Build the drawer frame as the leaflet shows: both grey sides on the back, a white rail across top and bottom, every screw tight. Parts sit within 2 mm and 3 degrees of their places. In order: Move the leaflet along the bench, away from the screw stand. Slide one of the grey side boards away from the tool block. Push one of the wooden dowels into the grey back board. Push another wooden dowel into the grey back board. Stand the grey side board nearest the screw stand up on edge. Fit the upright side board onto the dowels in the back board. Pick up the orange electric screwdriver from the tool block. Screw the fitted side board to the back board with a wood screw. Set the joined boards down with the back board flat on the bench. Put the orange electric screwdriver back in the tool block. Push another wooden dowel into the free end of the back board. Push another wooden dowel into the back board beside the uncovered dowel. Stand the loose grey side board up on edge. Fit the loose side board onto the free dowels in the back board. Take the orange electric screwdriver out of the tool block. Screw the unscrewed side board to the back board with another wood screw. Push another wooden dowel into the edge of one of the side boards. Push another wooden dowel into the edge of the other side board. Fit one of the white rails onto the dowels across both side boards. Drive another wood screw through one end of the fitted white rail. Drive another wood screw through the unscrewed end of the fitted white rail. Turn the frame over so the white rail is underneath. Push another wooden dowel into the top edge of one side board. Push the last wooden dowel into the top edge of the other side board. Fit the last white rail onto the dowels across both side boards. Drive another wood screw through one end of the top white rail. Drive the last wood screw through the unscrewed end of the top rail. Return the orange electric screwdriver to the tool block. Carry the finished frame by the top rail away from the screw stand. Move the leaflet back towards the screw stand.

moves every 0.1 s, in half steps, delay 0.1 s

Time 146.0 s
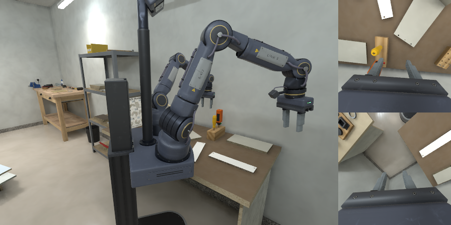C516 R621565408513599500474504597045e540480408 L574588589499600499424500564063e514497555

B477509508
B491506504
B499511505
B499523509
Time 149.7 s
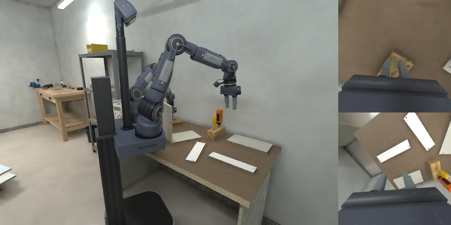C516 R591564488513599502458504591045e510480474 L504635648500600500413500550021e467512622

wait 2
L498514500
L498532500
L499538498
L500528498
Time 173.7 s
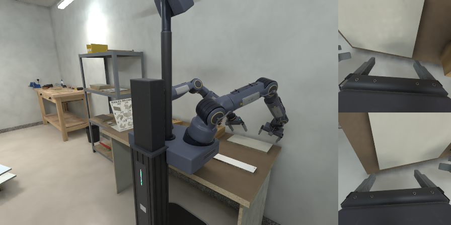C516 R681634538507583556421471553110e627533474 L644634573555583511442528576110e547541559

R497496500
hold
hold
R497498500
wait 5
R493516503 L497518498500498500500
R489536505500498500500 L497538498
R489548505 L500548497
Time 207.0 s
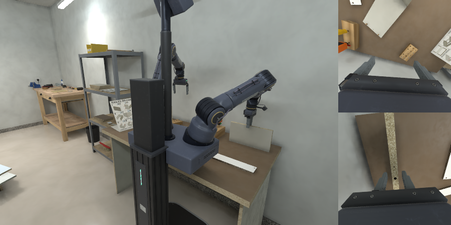C516 R646616542500600500433500426040e624525474 L527565619506599512412500548110e499480542

R498564499
R498548499
R498524499
hold
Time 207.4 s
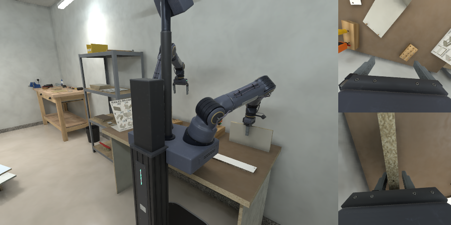C516 R646630542500600500433500426040e626532477 L527565619506599512412499548110e499480542

hold
R498496499501500498460
hold
hold
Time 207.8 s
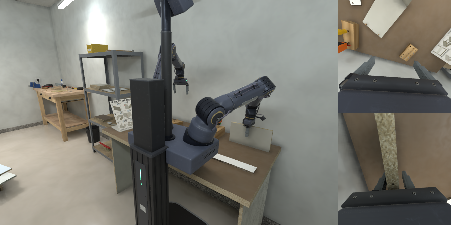C516 R646631542500600501433501426040e626532477 L527565619506599512412500548110e499480542

hold
hold
hold
hold
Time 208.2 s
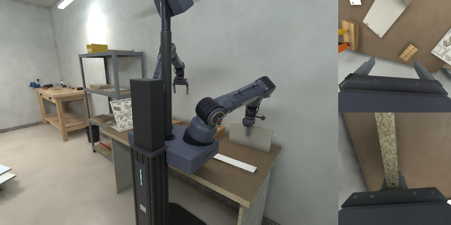C516 R646631542500600500433500426017e626532477 L527565619506599512412499548110e499480542

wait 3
R498472499e501494496 L501502478496486499460
R497442500 L506506457491472499460
R494412505506502502500 L512510432487458498460
R484396508513504506500 L515516417481446499460
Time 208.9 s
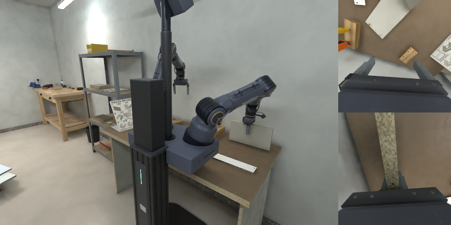C516 R646626542500600501433500426017e626530475 L528566615506599510408501539106e500480539

R475378514522506511500 L517518407478438499460
R469372520528508513500 L518518405480436501473e527500455
R462366522532510513500 L517516407479438502500e527502455
R459368523531510515500 L516514416480444503500
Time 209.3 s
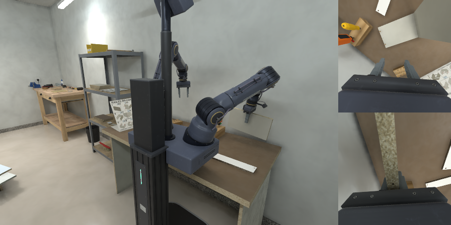C516 R642602545493599515430506429017e623518466 L532569597504600498400504497050e503479531

R453370528531510515500e483464451 L512512438484458501500
R446370535533510516500e482466456 L509508457490470500500
R438378535532510518500 L501504478494486501500
R431378539533510519500 L499500492
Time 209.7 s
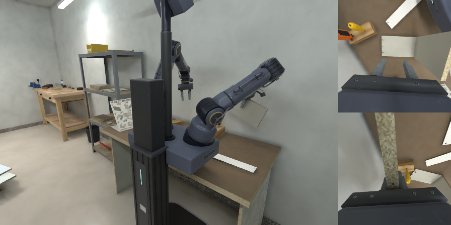C516 R632576551485591538424513437017e619509454 L535572583505599488406501465050e506479524

R421392542532508518500 L498500499500500500500
R408398550532508518500 L497498500
R397420555530508519500
R387440559532506520500
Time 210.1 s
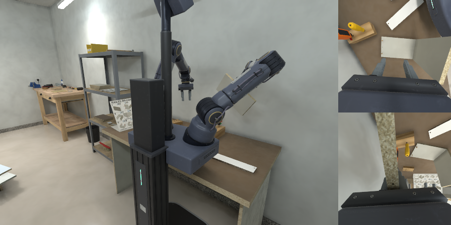C516 R616553560476577559417516446017e614502448 L535572582505599488407500463050e507479524

R380470562532506520500
R380498562532506520500
R388532558531506522500
R396556553531504522500
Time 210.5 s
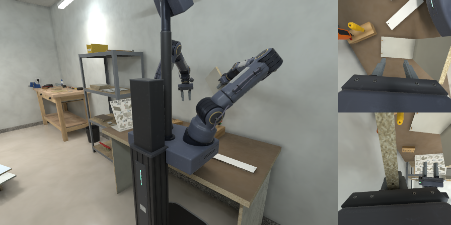C516 R592546573470557576412515454017e613500451 L535572582505599488407500463050e507479524

R409578545531504522500
R418592540531504522500
R431604532531502522500
R441610527531502522500
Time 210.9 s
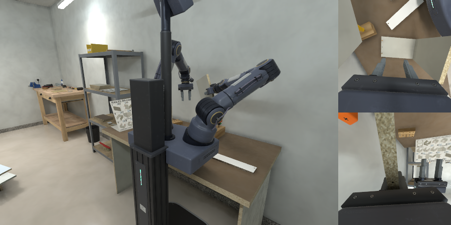C516 R573560583465533588409509460017e621514464 L535572582505599488407500463050e507479524

R453614521528502522500e541702559
R458614517527502521500e515692548
R466602513521500515500e498654530
R474588506515498510500e488628516
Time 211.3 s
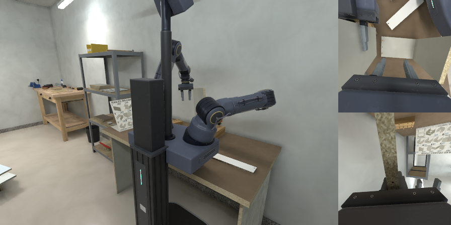C516 R563583589463508593407503463017e630553477 L535572582505599488407500463050e507479524

R487564501e488588504
R494552498502500501500
R498526499
R498508499
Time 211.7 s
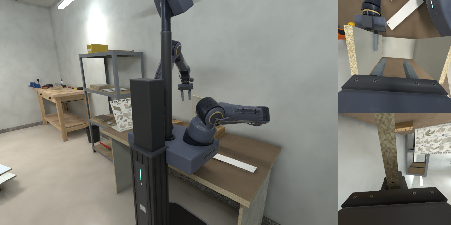C516 R560599590462500593407501462017e628573478 L535572582505599488407500463050e506479524

hold
R497496498502500501500
hold
hold
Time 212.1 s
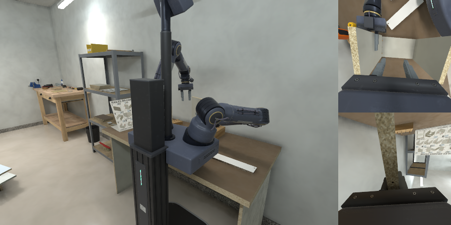C516 R560601590463500593407501463017e628574478 L535572582505599488407500463050e506479524

hold
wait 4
R497496498 L511492498510500503500
R497498498504500501500 L526482499523500509500
R496498495 L544470497538498515500
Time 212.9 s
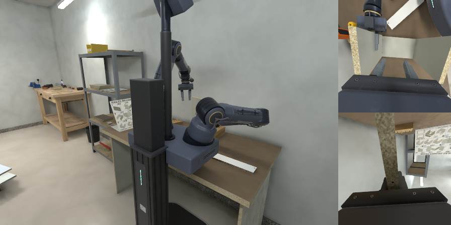C516 R560601590463500593407500463017e628575478 L536572582504599490407501463050e507479522

R498500496503500502500 L556464498549498520500
R495500497 L564466496555500522500
R497500498 L565472495558500522500
R497500498503500500500 L565482492557500521500e577584392
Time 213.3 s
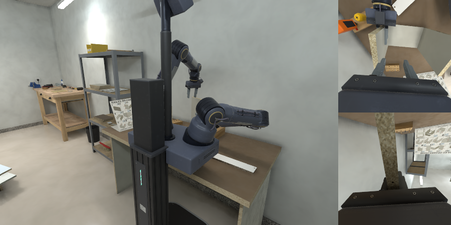C516 R559601589463498593407500462017e627577478 L547565582490597523407500462050e517485503

R495500497504500501500 L559490490550500519500
L545496492538500515500
R497498498 L528496495525500510500
R496498499 L511498498511500505500
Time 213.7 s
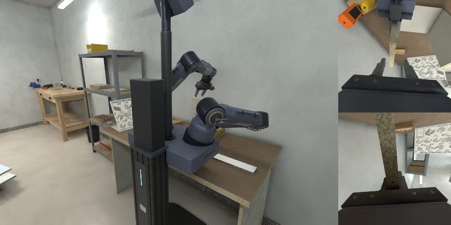C516 R559602589463496593407500463017e627579477 L560563581478580555408500462050e531502484

L501500498504500501500
L497500500
hold
hold
